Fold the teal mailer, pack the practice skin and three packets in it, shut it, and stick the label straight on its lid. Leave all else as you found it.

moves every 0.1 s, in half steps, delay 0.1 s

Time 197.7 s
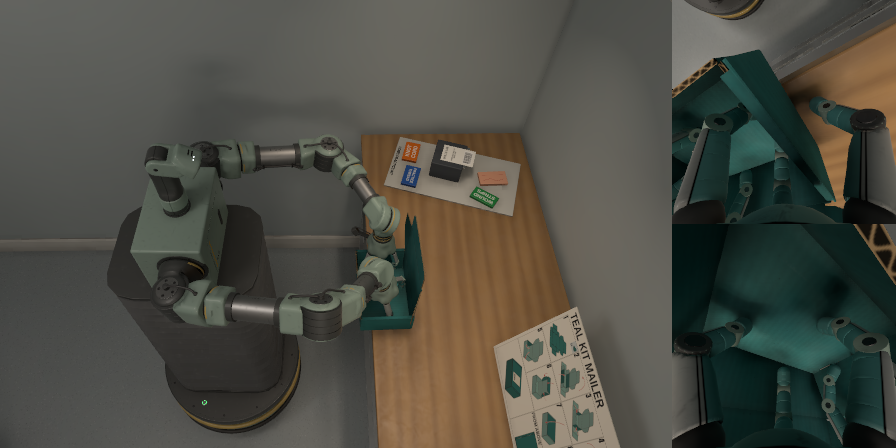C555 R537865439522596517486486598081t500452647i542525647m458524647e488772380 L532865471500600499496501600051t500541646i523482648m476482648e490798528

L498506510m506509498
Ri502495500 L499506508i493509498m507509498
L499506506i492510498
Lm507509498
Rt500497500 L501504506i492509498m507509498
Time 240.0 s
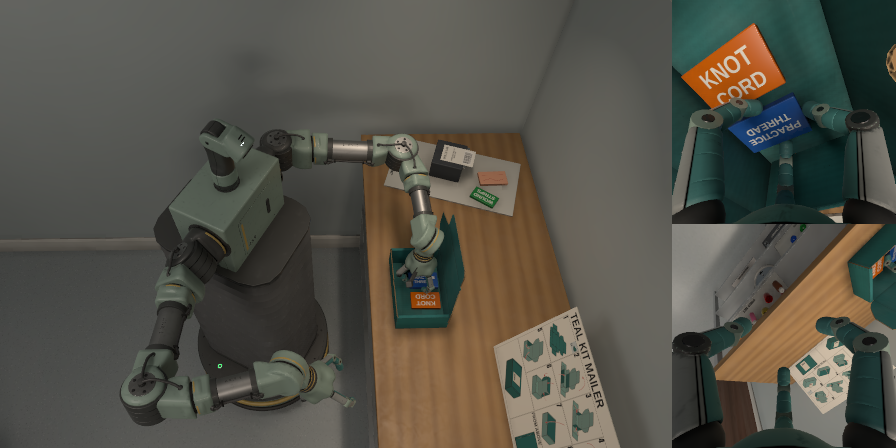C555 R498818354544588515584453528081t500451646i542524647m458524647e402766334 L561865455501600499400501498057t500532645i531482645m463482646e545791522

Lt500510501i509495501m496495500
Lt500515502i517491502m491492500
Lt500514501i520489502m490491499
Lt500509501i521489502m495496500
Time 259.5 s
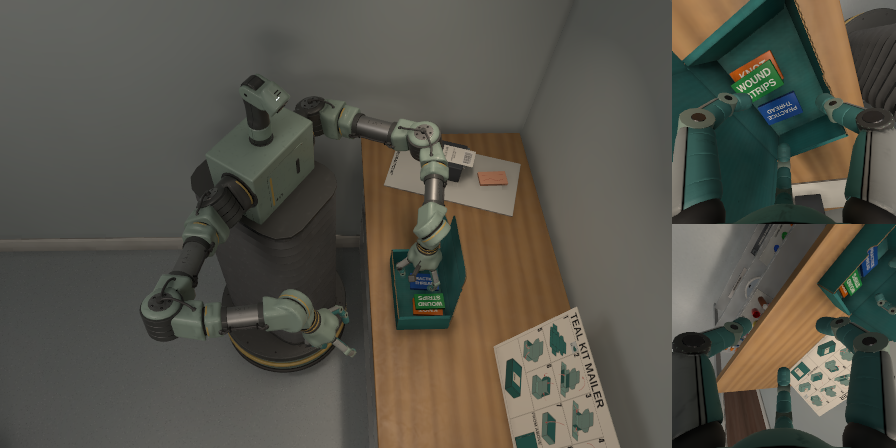C555 R500818386546588509587453516081t500451646i542524647m458524647e402765379 L559838445500600500400500498081t500548646i542476647m458476647e560771515

hold
L495496556t500504500i503498500m497498500
L493494608t500513500i511494500m489494500
L492492651
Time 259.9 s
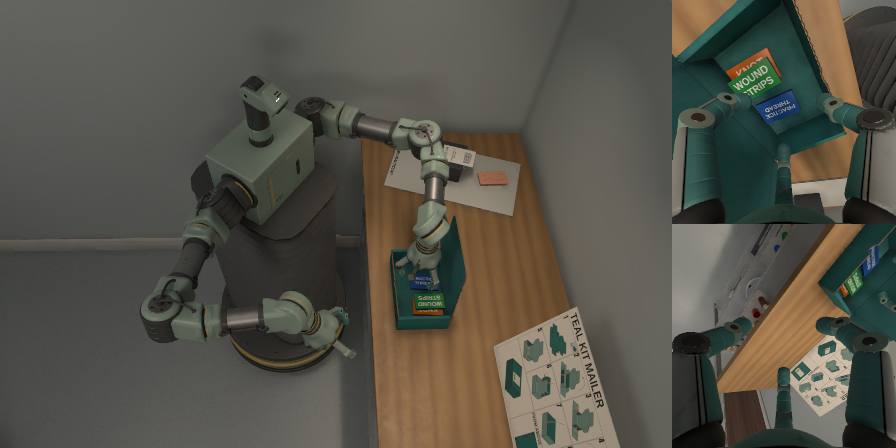C555 R500818385546588509587453516081t500451646i542524647m458524647e402766379 L559838448500600500400500498084t500550647i543475647m457475647e561771516

L490492663i508495500
L488492664
L487494662e521498649
L487494662e511504650
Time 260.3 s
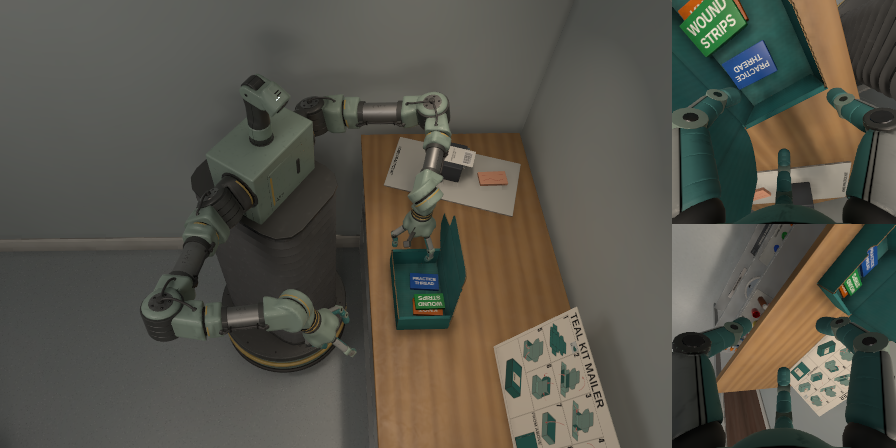C555 R500818386546588509587453516081t500451646i542524647m458524647e402766379 L558837475501600499400501498106t500561647i553470647m447470647e568767541

L493494659
L517494647
L549496627
L589496605502498500500
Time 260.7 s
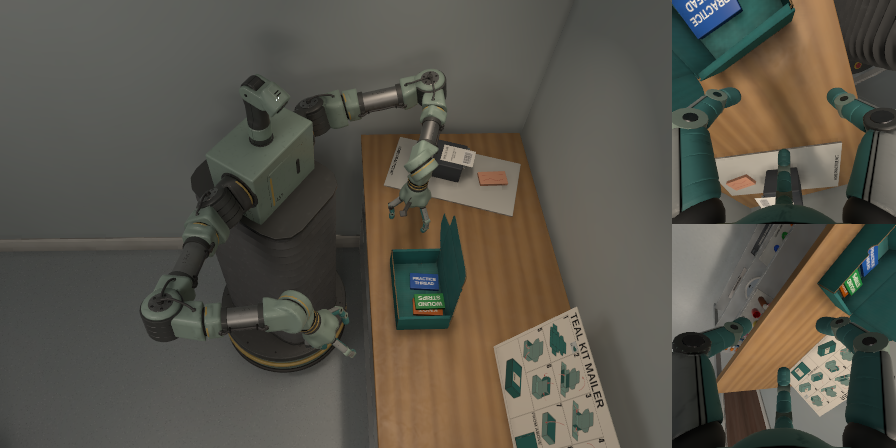C555 R500818386546588509587453516081t500451646i542524647m458524647e402766379 L558837500500600499400500498106t500561646i553469647m447470647e568768566

L618498585
L639498567
L647498554
L651498544500500500500
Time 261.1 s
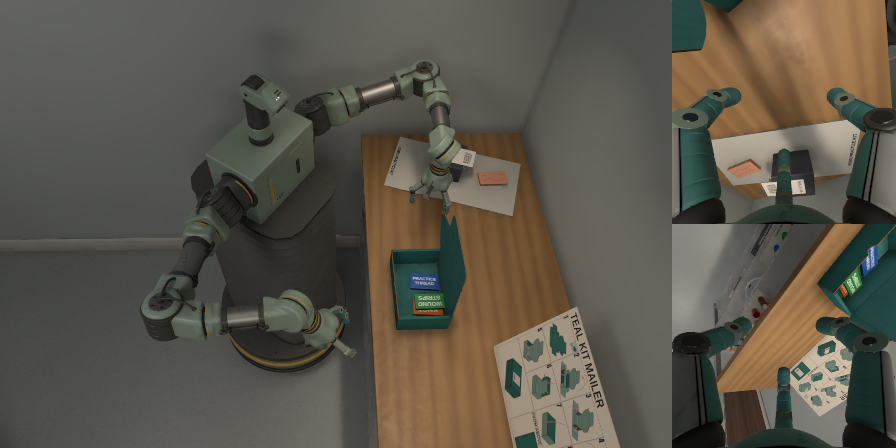C555 R500818386546588509587453516081t500451646i542524647m458524647e402766379 L578837514500600500400500497106t500561646i553469647m447470647e566771582

L654498539
L655498533
L653498528
L644498527
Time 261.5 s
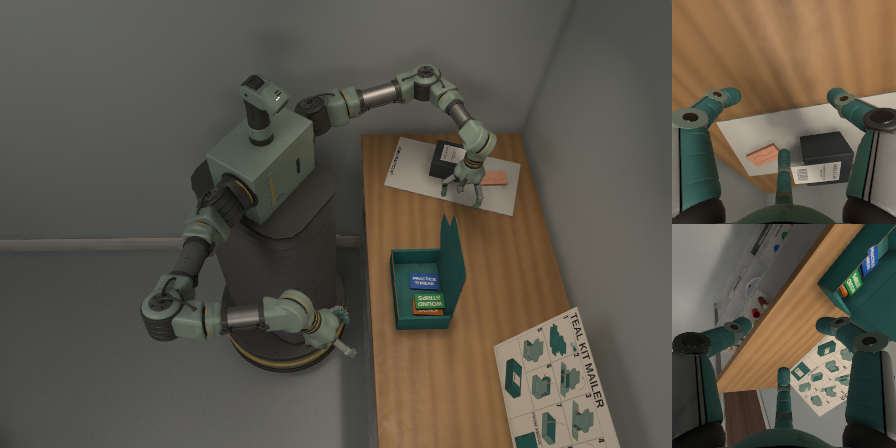C555 R500818386546588509587453516081t500451646i542524647m458524647e402766379 L604837520499600500400499497106t500561646i553469647m447470647e567775581

L634498525
L611498542
L583498580
L556498620
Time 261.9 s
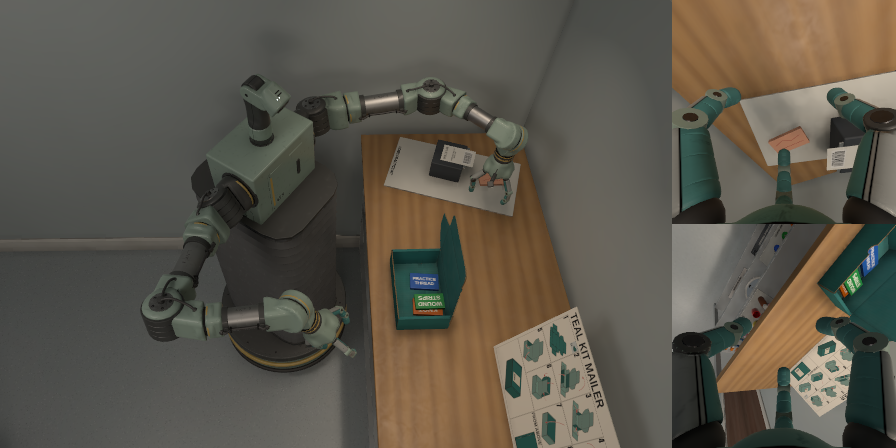C555 R500818386546588509587453516081t500451646i542524647m458524647e402766379 L626837526499600500400499497106t500561646i553469647m447470647e570778569

L542498646
L533504651
L528516640
L523522611
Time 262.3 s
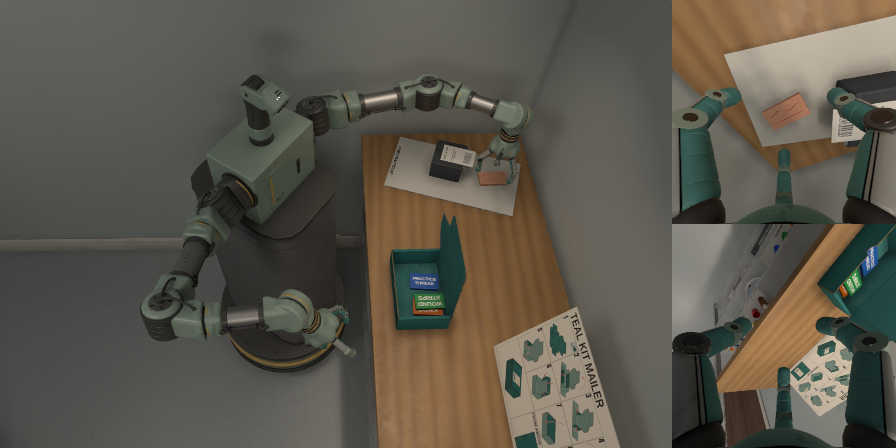C555 R500818386546588509587453516081t500451646i542524647m458524647e402766379 L634838549499600500400499498106t500561646i553469647m447470647e569780575

L514516567
L504506529
hold
hold
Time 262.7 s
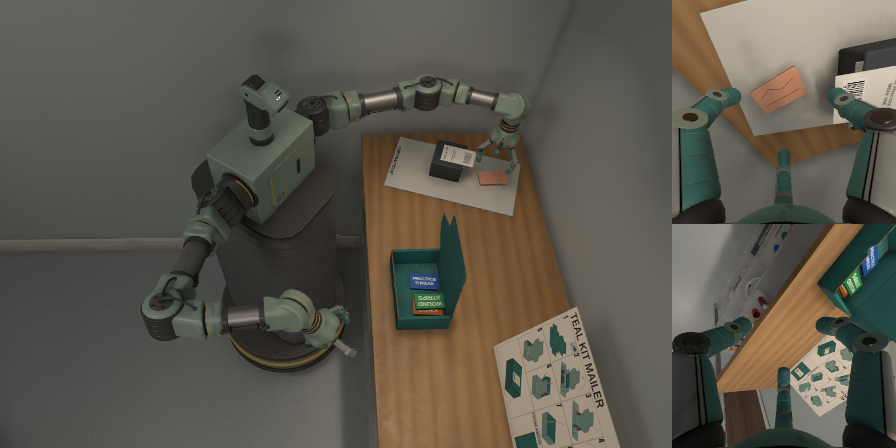C555 R500818386546588509587453516081t500451646i542524647m458524647e402766379 L637841560499600500400499498106t500561646i553469647m447470647e568782578

L496496501
L496500501t500494500i497502500m503502500
L496532501t500492500i496502500m505502500
L496568499t500494500i496502500
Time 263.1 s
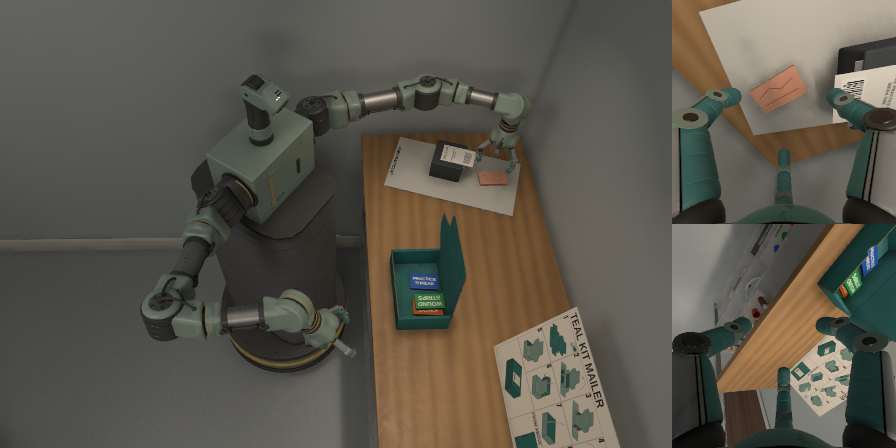C555 R500818386546588509587453516081t500451646i542524647m458524647e402766379 L636841560500600500400500497103t500558647i552470647m448470647e568782579

L496598501t500498500i496502500m505502500
L496606499i496503500m504503500
L496588501i496503500m504503500
L496562501t500498500i496503500m504503500
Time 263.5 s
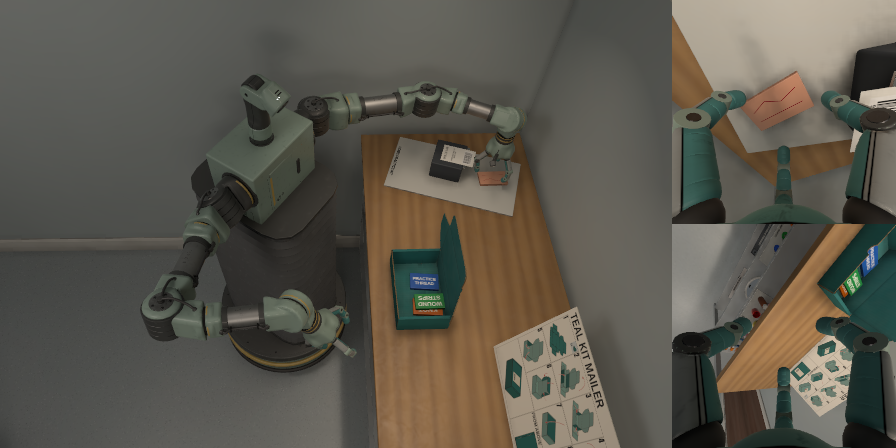C555 R500818386546588509587453516081t500451646i542524647m458524647e402766379 L636857560499600500400499498092t500555647i547473647m454473646e568789578

L496538501500498498500t500497500i496502500m504503500
L496528499t500496500i496502500m504502500
L494522501t500496500i496502500m504502500
Lt500495500i496502500m504502500
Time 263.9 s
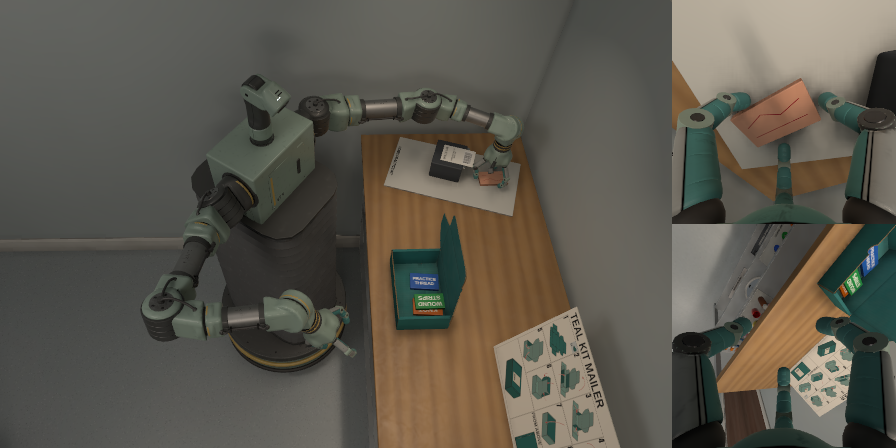C555 R500818386546588509587453516081t500451646i542524647m458524647e402766379 L636864560499600500400499497083t500551647i543475647m458476647e568794576

Lt500495500i496502500m504502500
Lt500495500i496502500m504502500
L498496500t500495500i496502500m504502500
Lt500495500i499500500m504502500
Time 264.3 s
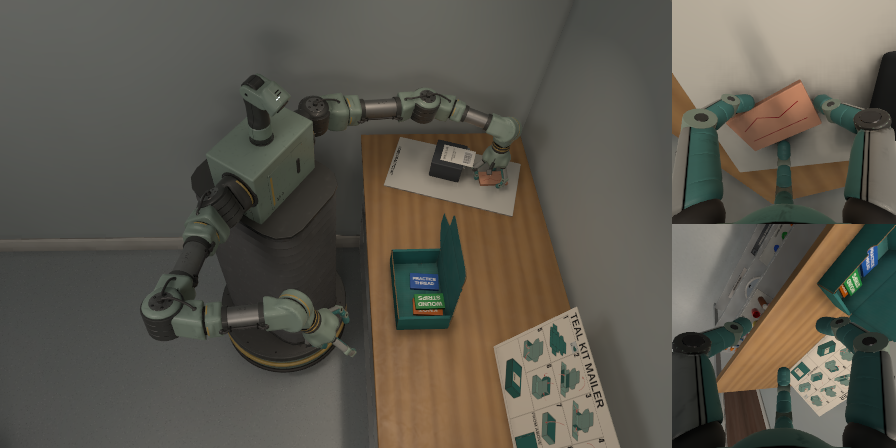C555 R500818386546588509587453516081t500451646i542524647m458524647e402766379 L636865560500600500400500497074t500545647i539477647m462478647e568795577

Lt500501500m504503500
Lt500502500i501499500m504503500
Lm504503500
Lt500495499i495503499m504502499
Lt500487498i486508497m512506497
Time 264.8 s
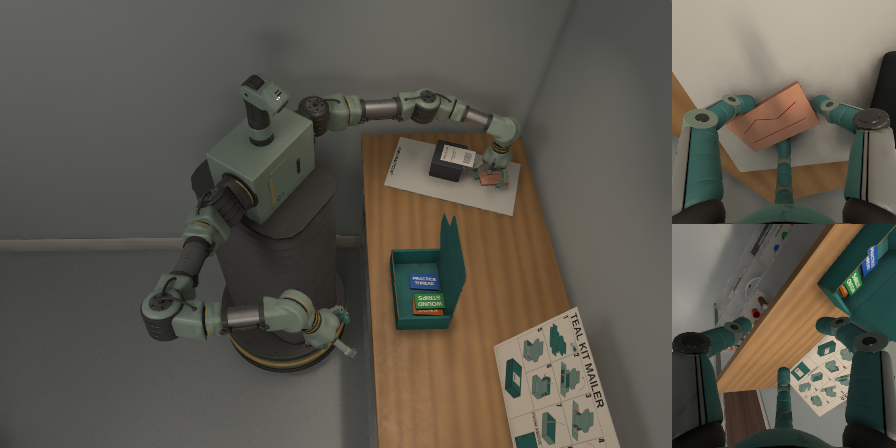C555 R500818386546588509587453516081t500451646i542524647m458524647e402766379 L636865560500600500400500497070t500545647i539477647m466481647e568795577

Lt500481496i477513494m520511493
Lt500482496i476513493m522512492
Lt500486496m522510491
Lt500491497i476509493m523507492
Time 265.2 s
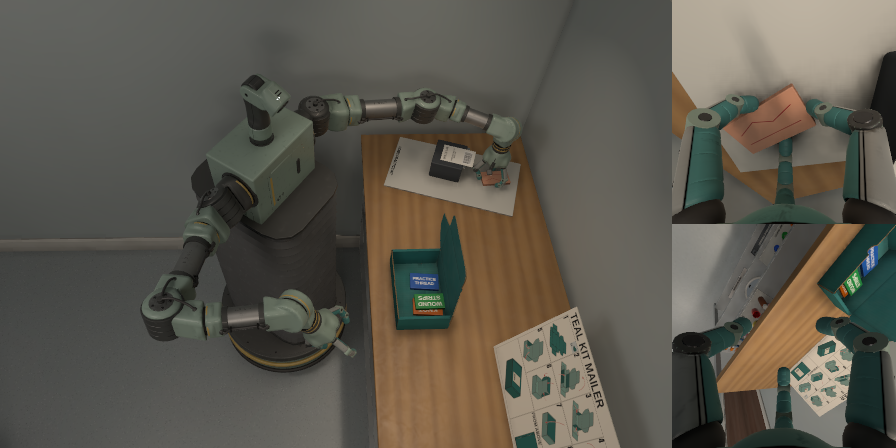C555 R500818386546588509587453516081t500451646i542524647m458524647e402766379 L636865560500600500400500497057t500534645i536482646m469486646e568795577

Lm523505492
Li475507492m523504492
Lm523503492
hold
Lt500494498i475506492m524503492
Lm524502492
Li475505493
Lt500495499m523502493
Li475505493m523501493
L494496497t500496499i475504493
L492496497m524501492
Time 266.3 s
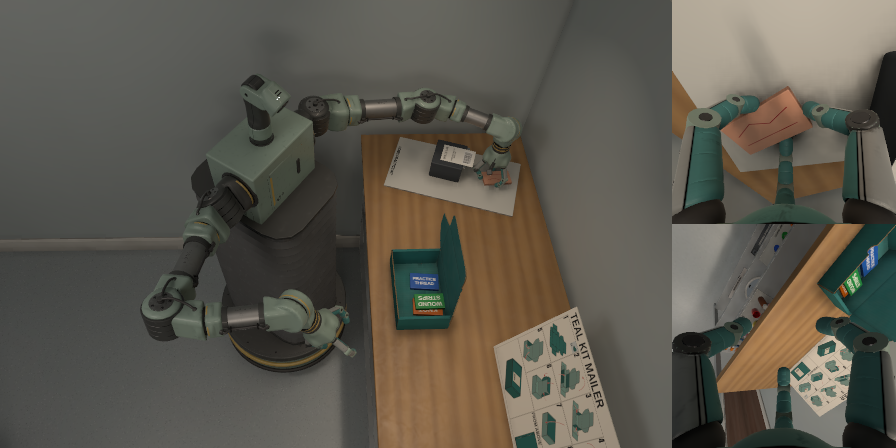C555 R500818386546588509587453516081t500451646i542524647m458524647e402766379 L636865560500600500400500497055t500532645i536481646m470486645e568795577

hold
Lt500497499m524500492
Li475505493
Lt500498500
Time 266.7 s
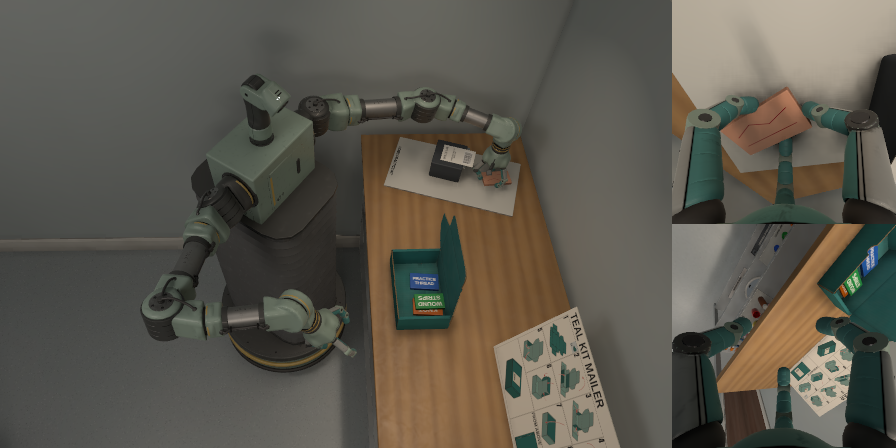C555 R500818386546588509587453516081t500451646i542524647m458524647e402766379 L636865560500600500400500497055t500531644i535480646m469485645e568795578

hold
L496492501t500499500m525500492
L496482501i474504492
L498464500
L498438500
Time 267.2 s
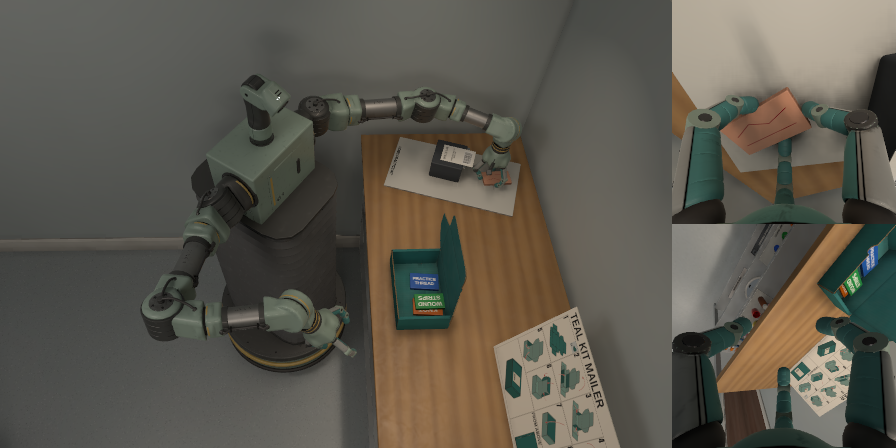C555 R500818386546588509587453516081t500451646i542524647m458524647e402766379 L636865560500600500400500497055t500531645i536480646m469484646e568795578

L496418499e504456499
L496406501
L496414501
L496444501
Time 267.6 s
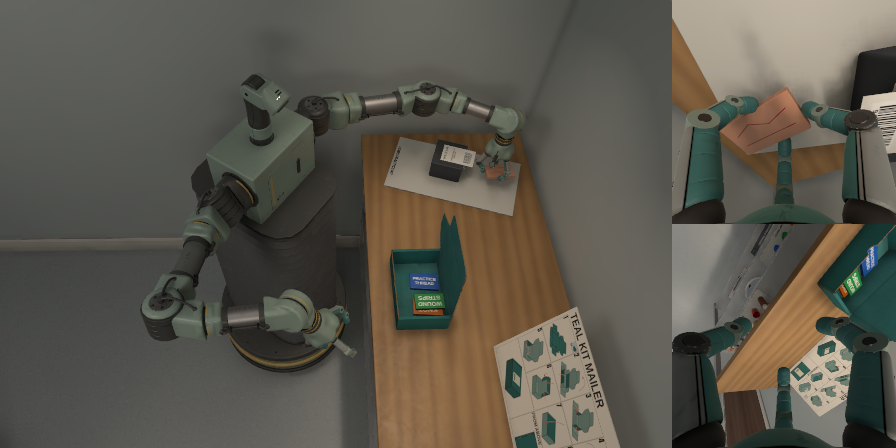C555 R500818386546588509587453516081t500451646i542524647m458524647e402765379 L636853560500600500400500497055t500531645i536479646m470484646e568788580

L496472499
hold
hold
hold
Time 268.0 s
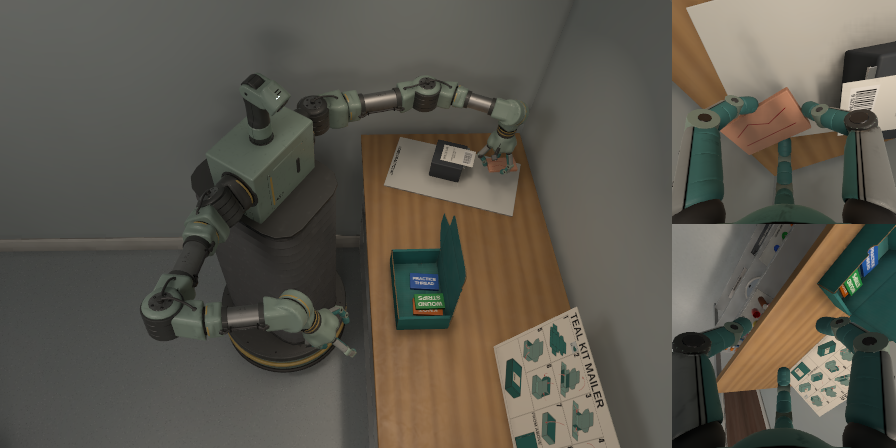C555 R500818386546588509587453516081t500451646i542524647m458524647e402765379 L636847560500600500400500497055t500531645i536479646m470484646e568785580

L482458487
L470426469
L465428428
L467456387
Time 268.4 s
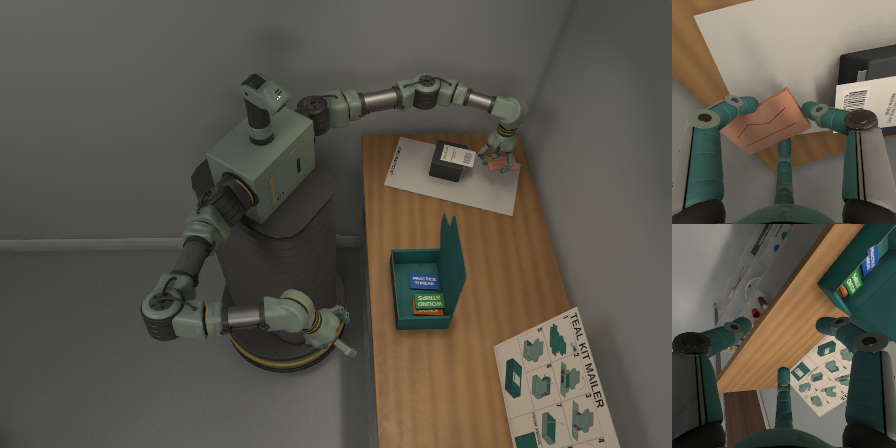C555 R501818386546588509587453516081t500451646i542524647m458524647e402765379 L634842558500600500400500497055t500531645i536479646m470484646e567783582

L470484356
L469494347t500500499
L451498365e509488443
L424498391e501484480
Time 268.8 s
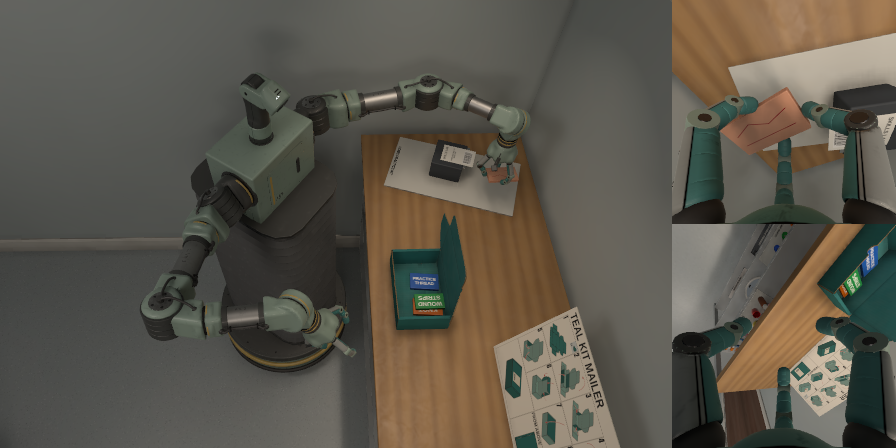C555 R500818386546588509587453516081t500451646i542524647m458524647e402765379 L630837537500600500400500497055t500531645i536479646m470484646e569780574

L392496428t500493498i479512493m519510493
L365494454
L351496470498502502500
L344496473i478509494m520507493
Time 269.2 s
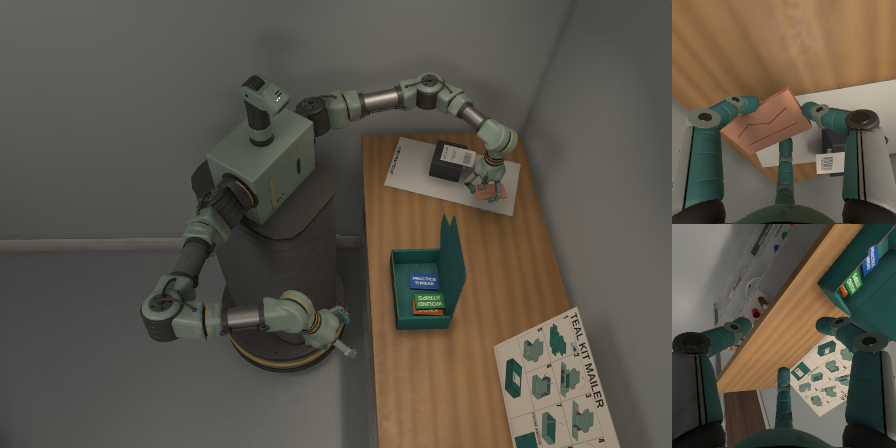C555 R500818386546588509587453516081t500451646i542524647m458524647e402766379 L614837521501600501400501497054t500531644i536482646m469486645e568777576

L342498475m520506493
L340498473t500492498i478508494
L344498465m521505493
L345496453
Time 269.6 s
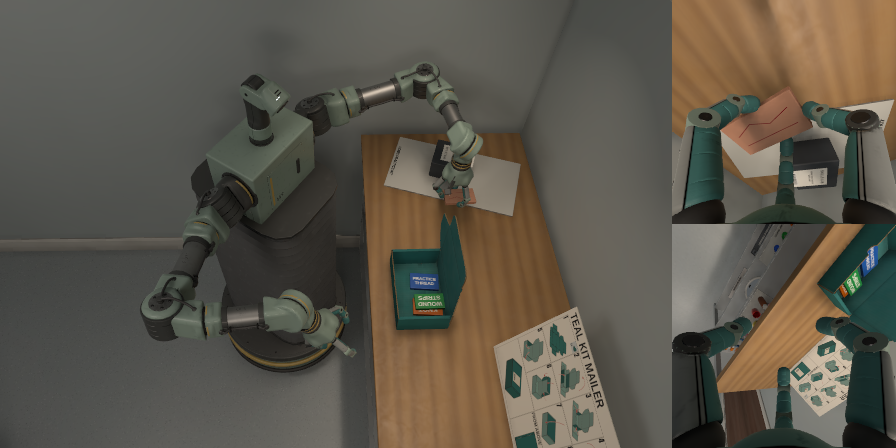C555 R500818386546588509587453516081t500451646i542524647m458524647e402766379 L589837517501600500400501498054t500531644i536482646m469486645e566774584

L349496444
L356496435i478508494
L392500414
L437502389
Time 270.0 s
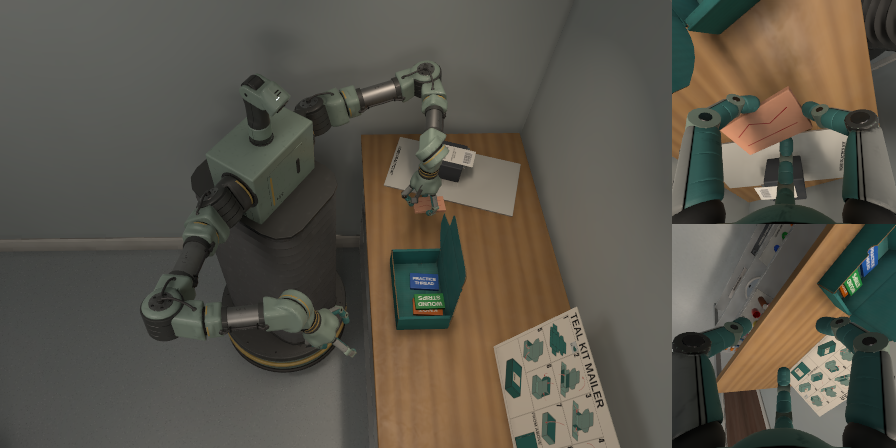C555 R500818386546588509587453516081t500451646i542524647m458524647e402766379 L563837507500600500400500498054t500531644i536482646m469486645e567770577

L475502364i478507494m521505493
L497502350
L508502345
L511506344e486520348
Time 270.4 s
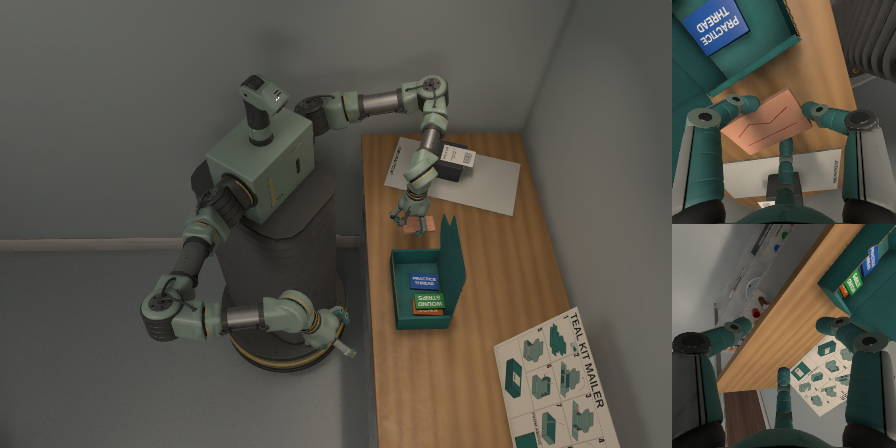C555 R500818386546588509587453516081t500451646i542524647m458524647e402766379 L556837487500600500400500497054t500531644i536481646m469486645e569767555

L515526355i477507494
L517552369
L517590405m522504493
L513616441
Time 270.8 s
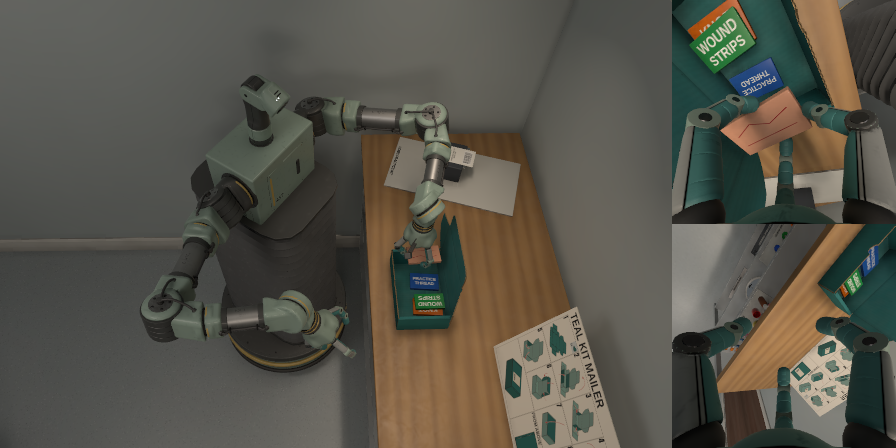C555 R500818385546588509587453516081t500451646i542524647m458524647e402766379 L558842461499600501400499497054t500531644i536481646m469486645e566771530

L508604475
L505574495
L502544502
L499532504
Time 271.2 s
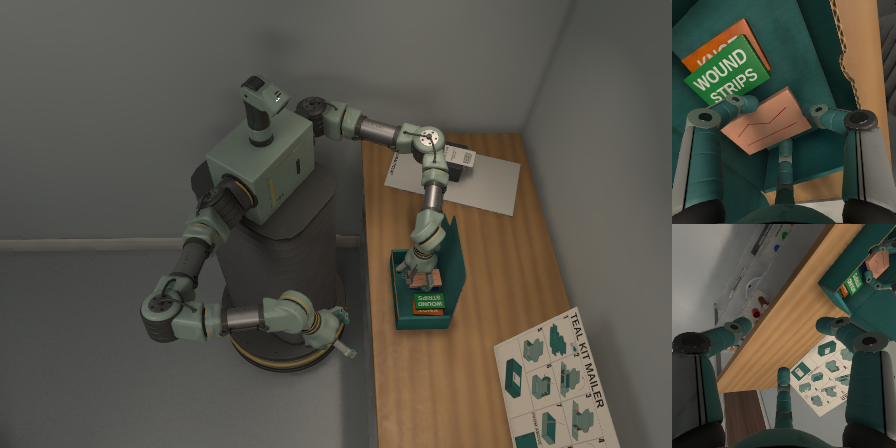C555 R500818385546588509587453516081t500451646i542524647m458524647e402766379 L560858453499600500400499498054t500530644i536481646m469485646e564783522

L499520504
Li476507493
hold
hold
